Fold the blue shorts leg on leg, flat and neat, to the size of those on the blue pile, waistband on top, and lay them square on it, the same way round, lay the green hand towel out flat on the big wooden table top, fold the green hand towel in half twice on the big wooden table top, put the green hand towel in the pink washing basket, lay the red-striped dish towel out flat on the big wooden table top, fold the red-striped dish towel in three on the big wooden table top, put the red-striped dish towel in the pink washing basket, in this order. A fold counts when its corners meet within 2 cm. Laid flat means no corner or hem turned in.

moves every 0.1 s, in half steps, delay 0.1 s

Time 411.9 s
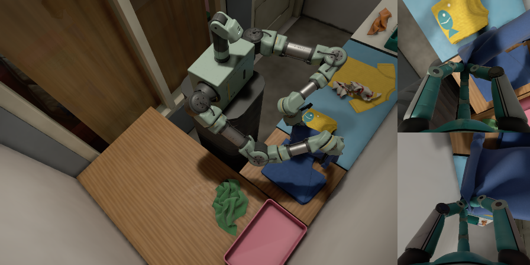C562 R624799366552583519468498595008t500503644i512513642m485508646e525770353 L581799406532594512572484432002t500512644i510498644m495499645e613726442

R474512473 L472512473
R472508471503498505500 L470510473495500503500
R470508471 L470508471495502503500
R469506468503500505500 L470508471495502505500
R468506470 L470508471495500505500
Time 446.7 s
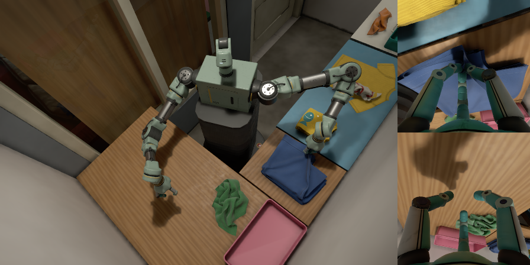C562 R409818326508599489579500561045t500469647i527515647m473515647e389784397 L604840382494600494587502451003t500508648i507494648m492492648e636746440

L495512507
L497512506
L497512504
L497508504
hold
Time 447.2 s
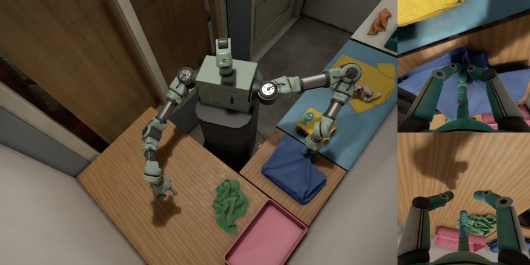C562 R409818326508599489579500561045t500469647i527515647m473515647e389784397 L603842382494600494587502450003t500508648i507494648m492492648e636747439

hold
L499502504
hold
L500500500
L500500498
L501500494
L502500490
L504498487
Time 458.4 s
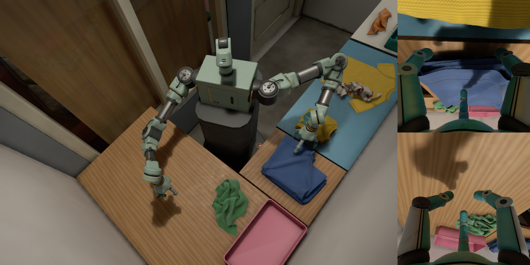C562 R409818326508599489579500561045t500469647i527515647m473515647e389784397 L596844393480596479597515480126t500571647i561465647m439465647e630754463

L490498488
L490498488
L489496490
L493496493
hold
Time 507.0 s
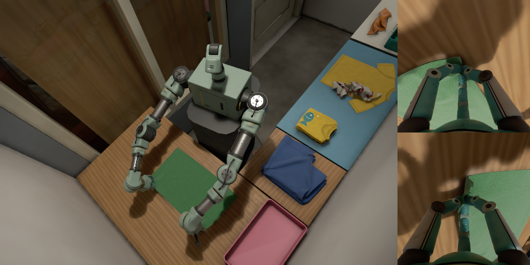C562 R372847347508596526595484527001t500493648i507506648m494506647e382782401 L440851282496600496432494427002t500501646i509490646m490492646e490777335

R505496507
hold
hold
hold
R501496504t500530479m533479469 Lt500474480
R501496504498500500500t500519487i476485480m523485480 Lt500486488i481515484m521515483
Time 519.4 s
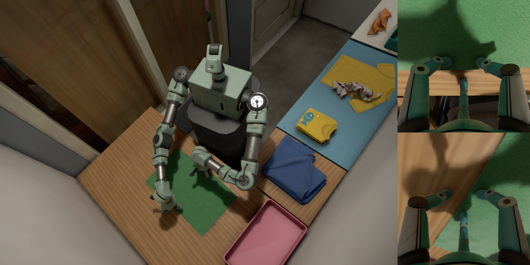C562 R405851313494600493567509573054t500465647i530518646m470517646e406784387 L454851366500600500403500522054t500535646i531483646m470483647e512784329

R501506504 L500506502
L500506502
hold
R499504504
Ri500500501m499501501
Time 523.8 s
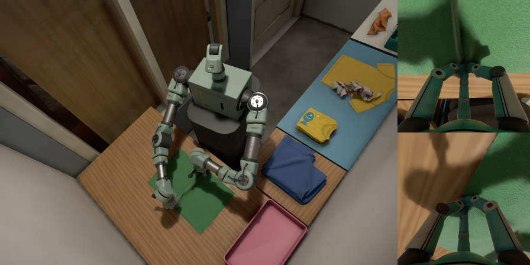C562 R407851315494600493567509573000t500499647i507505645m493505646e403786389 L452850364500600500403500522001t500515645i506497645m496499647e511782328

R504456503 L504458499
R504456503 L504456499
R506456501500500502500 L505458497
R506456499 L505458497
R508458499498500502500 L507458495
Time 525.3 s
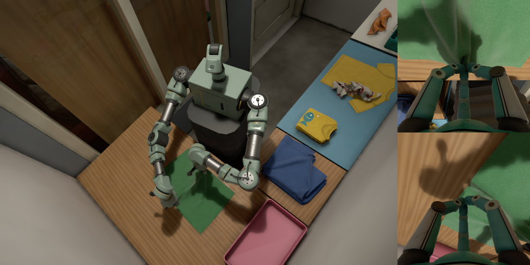C562 R410832312492599491567512573001t500496646i509505645m491505646e401778387 L455832360501600500403501522001t500515645i506497645m496499647e514769325

Ri500502502m501502501
R501496504500502500500t500484501i509506501m491507501
R501496504500504500500t500478500i515508500m485509500
R501496506500508500500t500480500m485508500 L499498504
R501498506500512498500t500489500 L499500504
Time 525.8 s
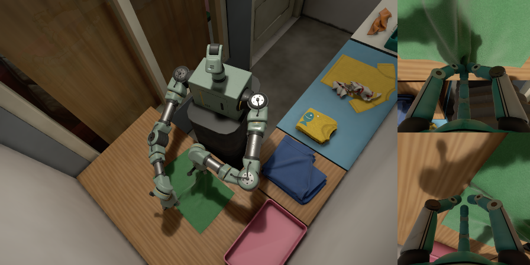C562 R410832312492599491568512572028t500478647i519512647m482512647e401778387 L455832360501600500403501522001t500515645i506497645m496499647e514769325

R501498506500514498500t500497500i503502500m496501500
R501498506500518498500i501500500 L500500502
R503496507500520498500 L499500504
R503496507500520498500i500499500m501500500 L499500504
R503498507498520498500t500501500i499499500m501499500 L499502504
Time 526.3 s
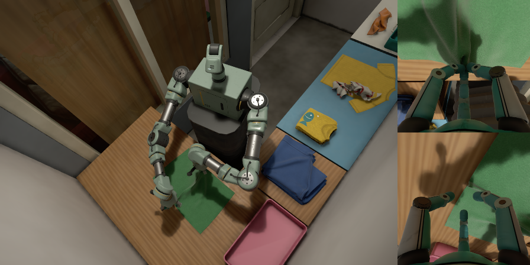C562 R410832313492599493577511563041t500472647i525515647m475514647e402778387 L454832361501600500403501522001t500515645i506497645m496499647e513769325

R501498506498520498500
R501498506500520498500 L499500504
R501498506500520498500 L499500504
R503498507500520498500 L499500504
R503498507500520498500
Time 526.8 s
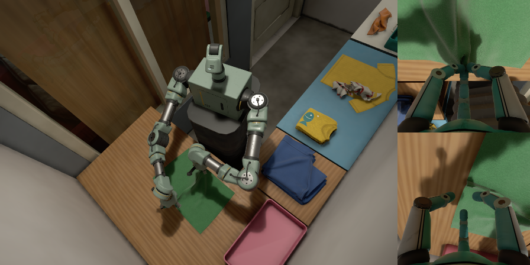C562 R410832313493600494586510551039t500473646i524514647m476514647e402778387 L454833361501600500403501522001t500515645i506497645m496499647e513770325

R501500506501520496500 L497500504500500502500
R501498506499520496500
R501498506498522498500 L499502504
R501498508500522498500
R501500506500520498500 L499502504
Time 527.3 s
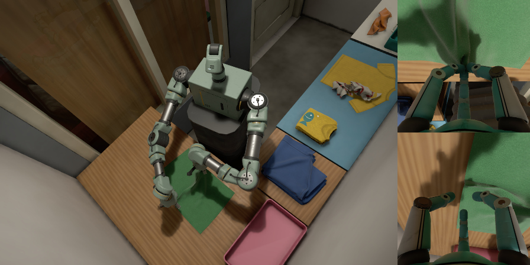C562 R410833314494600494593508537039t500473646i524514647m476514647e402778387 L454833361500600500403500522001t500515645i506497645m496499647e513771325

R501500506500520498500
R501500506498520498500
R501500506500520498500 L499500504
R501498506500520498500 L499502504
R503498507500520498500
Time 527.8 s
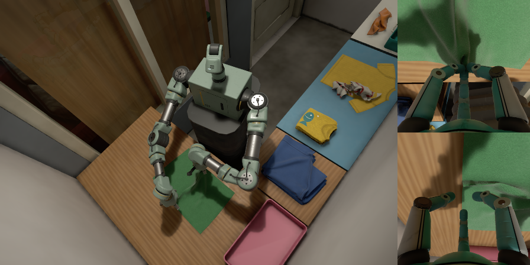C562 R410834314495600495597506523039t500473646i524514647m476514647e402778387 L454834361500600500403500522001t500515645i506497645m496499647e513771325

R503498507498520498500 L500502502
R501500506498520498500 L499500504
R501500506501520496500 L499500504
R501500506500520498500 L499500504
R501500506500520498500 L499502504
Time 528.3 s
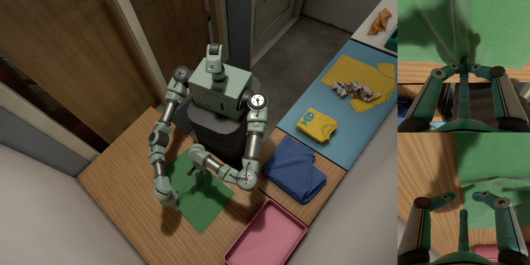C562 R411834315496600496600504507039t500473646i524514647m476514647e402778387 L454835362500600500403500522001t500515645i506497645m496499647e513771325

R501500506500520498500
R501500506500522498500 L499500504
R501500506500522498500 L497500504
R501500506500520500500
R501500506500520498500 L500500502
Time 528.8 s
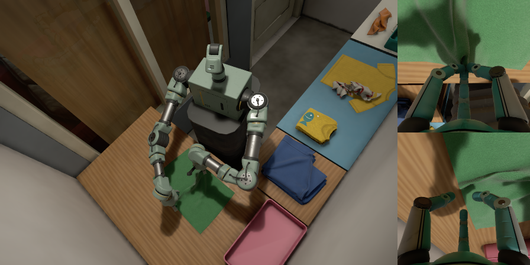C562 R411835315497600497600503491039t500473646i524514647m476514647e402779387 L453836362500600500403500522001t500515645i506497645m496499647e512772326

R501500506500520498500 L500500502
R501500506500520498500 L500502502
R501502506500520500500
R501502506500520500500 L499500504
R501504506500520498500 L499500504
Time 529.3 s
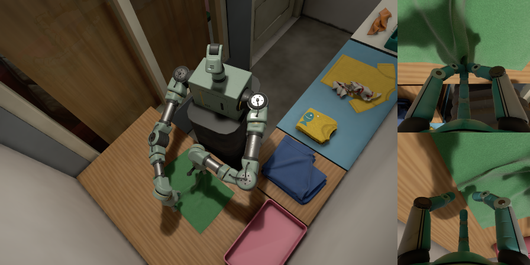C562 R411836316497600498597502476039t500473646i524514647m476514647e402779387 L453836362500600500403500522001t500515645i506497645m496499647e512772326

R501504506500520498500 L499500504
R501504506500522498500 L499502504
R501504506500522498500
R501504506500520498500 L499502504
R501506506500520498500
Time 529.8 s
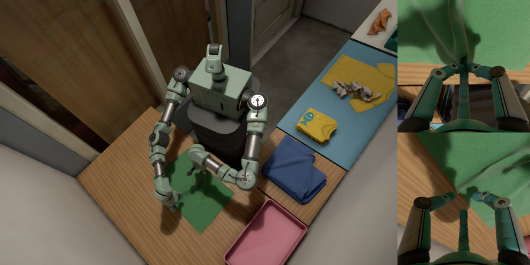C562 R411837316498600499592501461039t500473646i524514647m476514647e402780387 L453837362500600500403500522001t500515645i506497645m496499647e512773326

R501506506500520500500 L500502502
R501508506502520500500 L500502502
R501508506502520500500
R501510506500520498500 L499502504
R501510506500520498500
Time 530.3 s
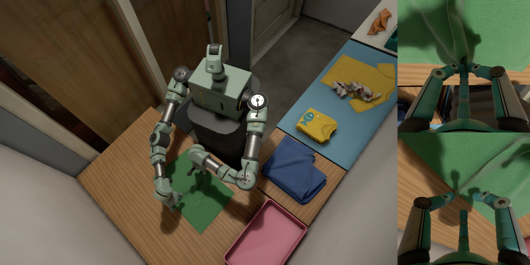C562 R411840316499600500585501447039t500473646i524514647m476514647e403781387 L453838362500600500403500522001t500515645i506497645m496499647e512773326

R501510506500520498500 L499502504
R501514506500520498500 L497502504
R501520504500516500500 L497504504
R501528504500514500500 L499504504
R503534505500510500500 L499504504
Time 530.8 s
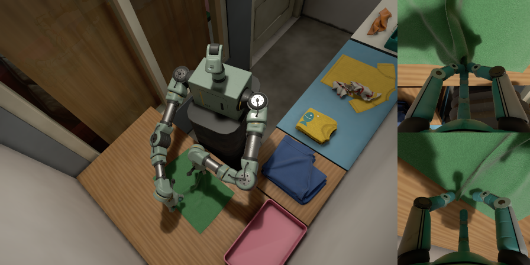C562 R411844317500600500577500436039t500473646i524514647m476514647e404782387 L452839363500600500403500522001t500515645i506497645m496499647e511774326

R503534507 L499504504
R501530506500504500500
R499518506 L499500504
hold
hold
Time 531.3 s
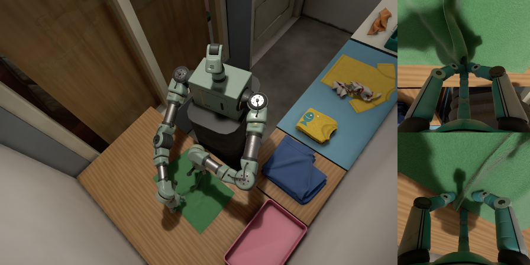C562 R411851317500600501574501432039t500473646i524514647m476514647e406785387 L452840363500600500403500522001t500515645i506497645m496499647e511775326

hold
hold
R501500504
R501502504 L500498502
R501504504
R501504504
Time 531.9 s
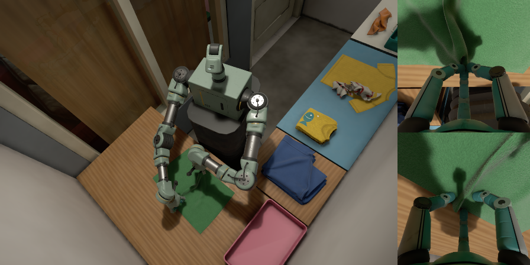C562 R411851317500600501574501432039t500473646i524514647m476514647e407785387 L452840363500600500403500522001t500515645i506497645m496499647e511775326

R501504506
R501504506
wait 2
R501502506500502500500t500504500i496498500m504498500
Rt500505500
Ri496498500m504498500
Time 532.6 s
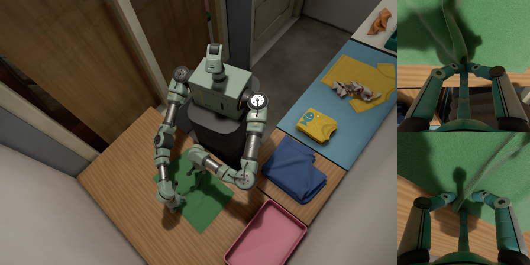C562 R411852317500600500573500432036t500474646i523513647m478513646e407786387 L452840363500600500403500522001t500515645i506497645m496499647e511775326

Rt500505500i496498500m504498500
Rt500505500i496498500m504498500
Rt500505500i496498500m504498500
Rt500505500i496498500m504498500
R499504504t500505500i496498500m504498500
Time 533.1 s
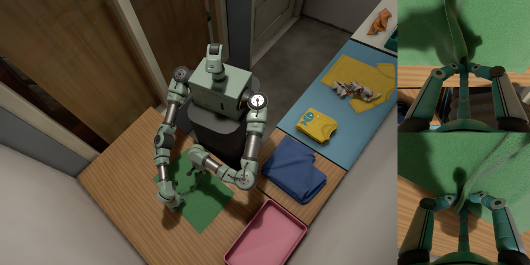C562 R411852317500600500573500432023t500481647i518510647m483510646e407786387 L452840363500600500403500522001t500515645i506497645m496499647e511775326

Rt500505500i496498500m504498500
R501502504t500505500i496498500m504498500
R501502506t500505500i496498500m504498500
Rt500505500i495497500m504497500
Rt500506500i495497500m504497500
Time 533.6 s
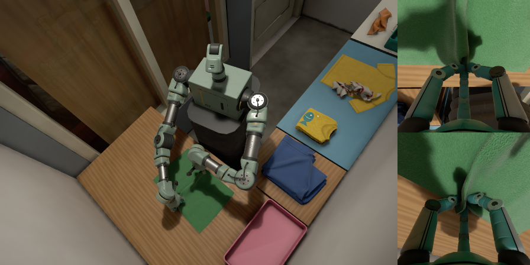C562 R411852317500600500573500432013t500487647i514508647m488508647e407785387 L452840363500600500403500522001t500515645i506497645m496499647e511775326

R501504506t500506499i495497499m504497500
Rt500502499i498499499m505497500
Rt500508496i492495496m507495496
R501504506t500518490i479488487m519488487
Rt500527483i469482476m530483475
Rt500530480i467481472m532481471
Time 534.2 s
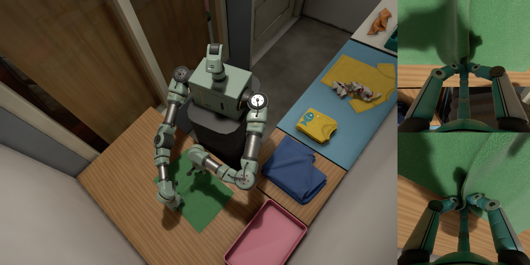C562 R411852317500600500573500432006t500490647i511506646m490506647e407785387 L452840363500600500403500522001t500515645i506497645m496499647e511775326

hold
Rt500528481m531481472
hold
hold
hold
R501504506
hold
hold
hold
R501502506
hold
hold
R501504506
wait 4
R501494506500500500500m531481473 L500496502
R501484506 L500494502
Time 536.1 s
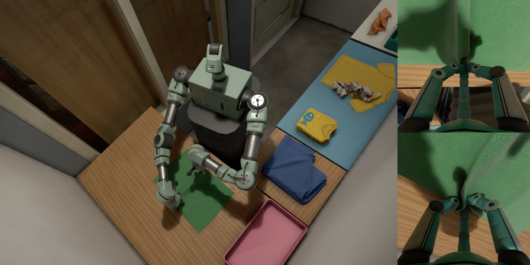C562 R411852317500600500573500432005t500491647i510506646m491506646e407785387 L452840363500600500403500522001t500515645i506497645m496499647e511775326

R501468504498500500500 L502490500
R501450504498500502500 L504484501
R502436502 L506478499
R504428503497500504500 L509472497
R504424501 L509466493502498500500
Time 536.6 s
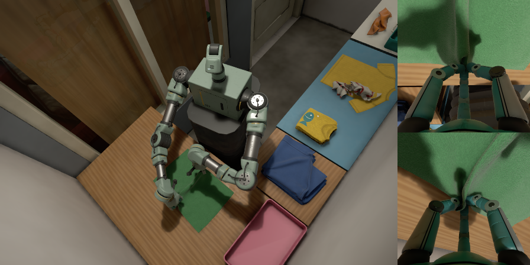C562 R411842317499600499573500432005t500491647i510506646m491506646e403782388 L453837363500600500403500522001t500515645i506497645m496499647e512773326

R504426501496500501500 L510462491
R504426499494502501500 L512456492500502500500
R506430499491504503500 L514452490498506502500
R507430497491506505500 L516442487496508501500
R509430495491506503500 L519436483496506501500
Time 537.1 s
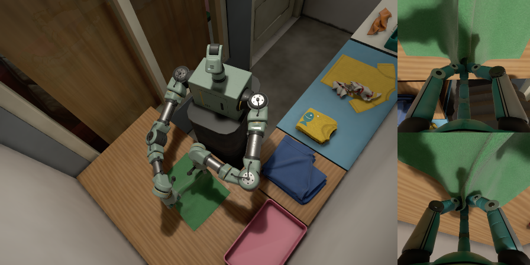C562 R413827315497600494572498431005t500491647i510506646m491507646e399776388 L455828360499600500403499524001t500515645i506497645m496499647e515766324

R510430491491506503500 L521430481496506501500e532456489
R513432492491506503500 L526426480498506502500
R514432490491506505500 L526426478498508502500
R513434492491506505500 L526426478498508502500
R513434492491508503500 L524430478498508502500
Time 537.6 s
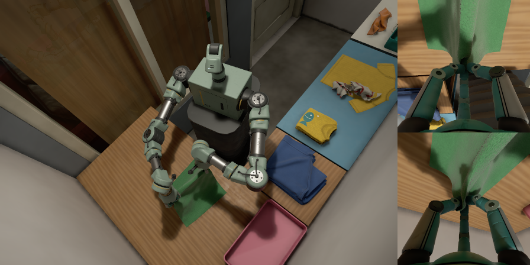C562 R415813313493599488569496427005t500491647i510506646m491507646e398768386 L461812355497600497404498529001t500515645i505497645m496499647e523755322

R513434492492508501500 L524432478498508502500
R513434492492508501500 L524436478498508502500
R513436492492508501500 L526436478498508500500
R513436492492508501500 L528436476498508500500
R513436492492508501500 L526436476498508500500
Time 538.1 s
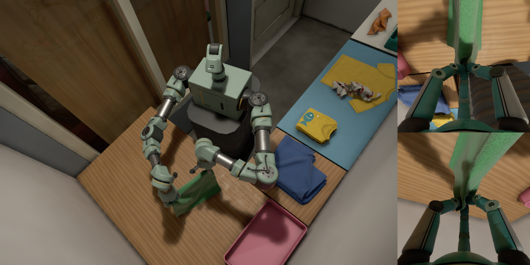C562 R418799310492598482564492424005t500491647i510505646m491507646e399759385 L466798349496600496406498535001t500515645i505497645m496499647e531744322

R513442492492508499500 L526442478498508500500
R511448494492508499500 L521450481498508500500
R509460495494506499500 L517460485
R506468499 L512470490500504500500
R504482501498502500500 L507482495
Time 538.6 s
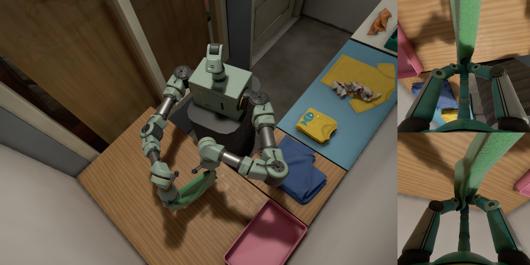C562 R420789308491597478560488421005t500491647i510505646m492507646e402753384 L471788344495600495408498540001t500515645i505497645m496499647e538737324

hold
R499496504
hold
hold
hold
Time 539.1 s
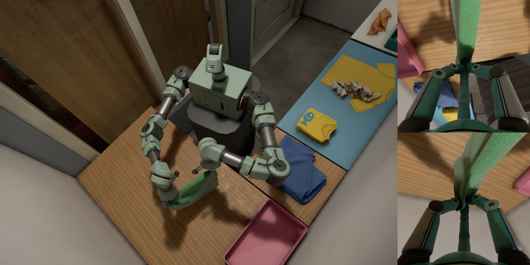C562 R420788307491597478560487421005t500491647i510505646m492507646e402752384 L471788344495600496408498540001t500515645i505497645m496499647e539737324

hold
hold
hold
hold
hold
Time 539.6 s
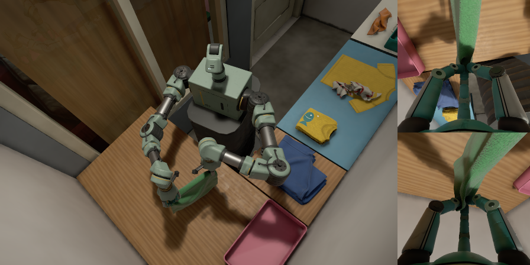C562 R420788307491597478560487421005t500491647i510505646m492507646e402752384 L471788344495600496408498540001t500515645i505497645m496499647e539737324

hold
hold
hold
hold
hold
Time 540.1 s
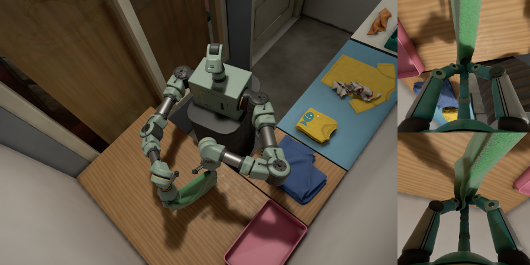C562 R420788307491597478560487421005t500491647i510505646m492507646e402752384 L471788344495600496408498540001t500515645i505497645m496499647e539737324

hold
hold
hold
hold
hold
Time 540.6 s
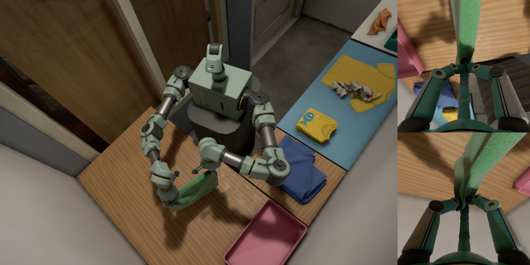C562 R420788307491597478560487421005t500491647i510505646m492507646e402752384 L471788344495600496408498540001t500515645i505497645m496499647e539737324

hold
hold
hold
hold
hold
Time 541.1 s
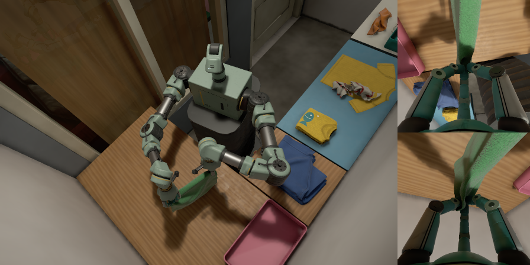C562 R420788307491597478560487421005t500491647i510505646m492507646e402752384 L471788344495600496408498540001t500515645i505497645m496499647e539737324

hold
hold
hold
L499498504
R499504504 L499506506
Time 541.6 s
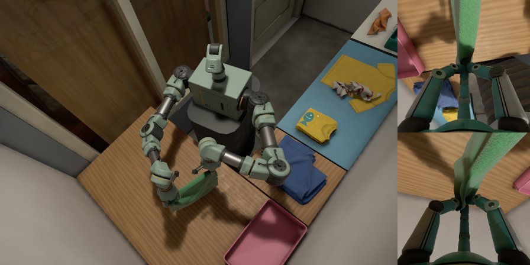C562 R420788307491597478560487421005t500491647i510505646m492507646e402752384 L471788344495600496408498540001t500515645i505497645m496499647e539737324

R497512504500500502500 L499516506498500502500
R497524504 L497528506
R495532507 L495534507
R487538518500502500500 L489538516498502500500
R477538531500504498500 L479540527498504500500
